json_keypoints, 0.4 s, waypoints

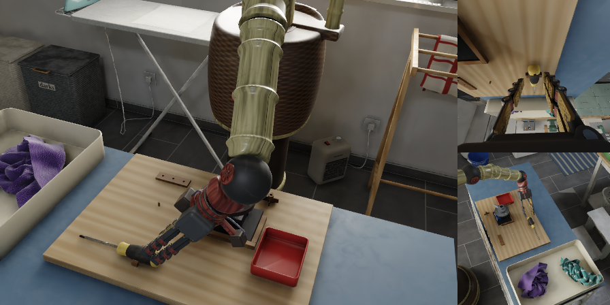R 795 98 89, 5 -60 -80, 100 10 -1, 46. Camera 1292 459 759, -74 -33 -59, -44 90 4
{"arm": {"points": [788.2, 169.6, 184.4, 761.8, 94.4, 88.9, 827.4, 100.8, 88.4]}}

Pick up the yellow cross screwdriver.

{"arm": {"points": [792.6, 139.0, 143.9, 766.2, 64.4, 47.8, 831.8, 70.3, 47.8]}}
